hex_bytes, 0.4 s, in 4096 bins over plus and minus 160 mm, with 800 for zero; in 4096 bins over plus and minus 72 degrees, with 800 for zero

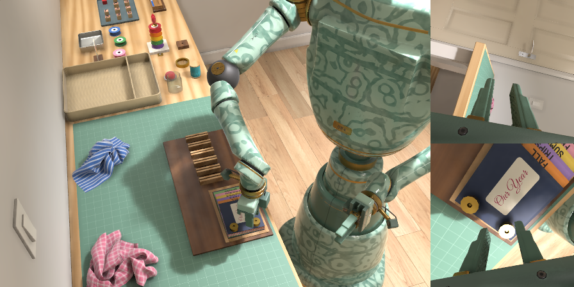R 53 1061 780, 1 100 1, 40 -1 92, 36. L 285 1054 704, -70 10 -71, -7 -99 -7, 24. Base. Camera 1125, -4 70 71, 100 5 0

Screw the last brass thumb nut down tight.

9CD6938118067FD738AB4800800800800800800C85800800800
